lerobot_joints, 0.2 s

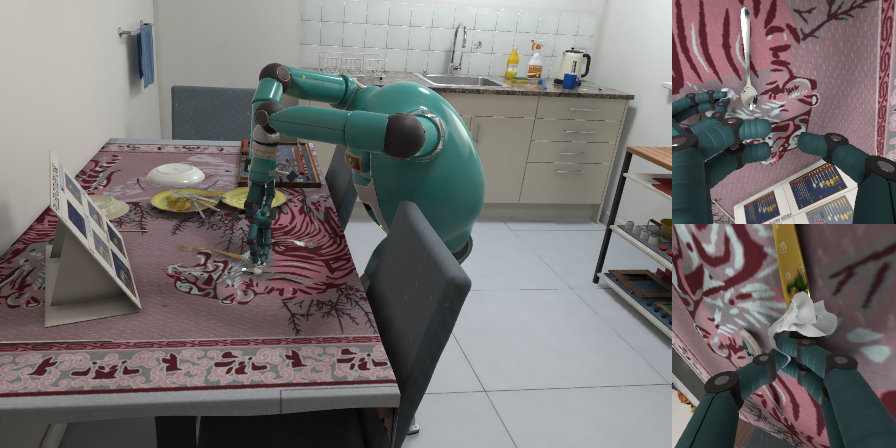R joints 134 13 -130 85 -68 4 35, 489 190 18, 16 56 -81, -57 -63 -54, 0, tips 0 -5 145, 12 2 146, -12 3 148. L joints 108 87 -75 108 -84 84 106, 516 309 184, 14 2 -99, 51 86 9, 21, tips 0 20 130, 12 -18 130, -12 -18 130. Torso joints 398. Base. Camera 744 1532 690, -30 -87 -38, -95 31 6
{"right_j1.pos": 134.5, "right_j2.pos": 13.5, "right_j3.pos": -129.6, "right_j4.pos": 85.4, "right_j5.pos": -67.8, "right_j6.pos": 3.7, "right_j7.pos": 35.4, "right_grip.pos": 0, "right_thumb_x.pos": 0.0, "right_thumb_y.pos": -4.5, "right_thumb_z.pos": 145.1, "right_index_x.pos": 11.5, "right_index_y.pos": 1.6, "right_index_z.pos": 145.9, "right_middle_x.pos": -11.5, "right_middle_y.pos": 3.1, "right_middle_z.pos": 147.9, "left_j1.pos": 108.2, "left_j2.pos": 86.8, "left_j3.pos": -75.3, "left_j4.pos": 108.0, "left_j5.pos": -84.4, "left_j6.pos": 83.7, "left_j7.pos": 105.6, "left_grip.pos": 17, "left_thumb_x.pos": 0.0, "left_thumb_y.pos": 20.2, "left_thumb_z.pos": 129.7, "left_index_x.pos": 11.5, "left_index_y.pos": -18.4, "left_index_z.pos": 130.3, "left_middle_x.pos": -11.5, "left_middle_y.pos": -18.3, "left_middle_z.pos": 130.3, "t1.pos": 398.0, "forward.pos": 0.0, "left.pos": 0.0, "turn_left.pos": 0.0}

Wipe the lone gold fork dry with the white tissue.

{"right_j1.pos": 127.3, "right_j2.pos": 19.2, "right_j3.pos": -122.4, "right_j4.pos": 82.3, "right_j5.pos": -69.2, "right_j6.pos": 10.9, "right_j7.pos": 26.8, "right_grip.pos": 0, "right_thumb_x.pos": 0.0, "right_thumb_y.pos": 21.4, "right_thumb_z.pos": 129.1, "right_index_x.pos": 11.5, "right_index_y.pos": -17.4, "right_index_z.pos": 134.9, "right_middle_x.pos": -11.5, "right_middle_y.pos": -19.9, "right_middle_z.pos": 133.9, "left_j1.pos": 108.2, "left_j2.pos": 86.7, "left_j3.pos": -75.3, "left_j4.pos": 107.8, "left_j5.pos": -84.4, "left_j6.pos": 83.7, "left_j7.pos": 105.5, "left_grip.pos": 17, "left_thumb_x.pos": 0.0, "left_thumb_y.pos": 20.7, "left_thumb_z.pos": 129.7, "left_index_x.pos": 11.5, "left_index_y.pos": -18.5, "left_index_z.pos": 130.2, "left_middle_x.pos": -11.5, "left_middle_y.pos": -18.4, "left_middle_z.pos": 130.3, "t1.pos": 397.9, "forward.pos": 0.1, "left.pos": 0.0, "turn_left.pos": 0.0}
